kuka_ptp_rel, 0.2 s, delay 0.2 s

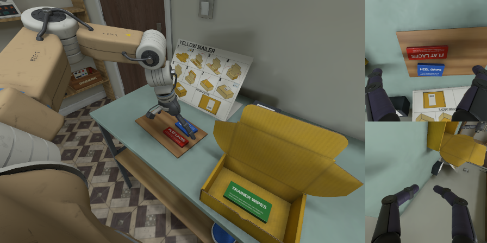R joints 98 93 -116 112 -14 29 46, 407 -332 149, 53 75 -40, -6 51 86, 30, tips 0 -24 146, 0 23 146. L joints 116 55 -119 107 -69 1 45, 425 373 87, 21 -2 -98, 11 99 0, 126, tips 0 98 129, 0 -97 133. Torso joints 449. Base. Head 40 42. Camera 89 53 525, 57 48 -67, 64 -77 0

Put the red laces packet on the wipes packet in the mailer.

L: PTP_REL {A1 -0.77, A2 -0.09, A3 -0.15, A4 -0.41, A5 0.56, A6 -0.48, A7 -0.09}
L: SET_thumb({thumb_x 0.0, thumb_y 0.8, thumb_z 1.0})
L: SET_index({index_x 0.0, index_y -4.0, index_z -2.8})
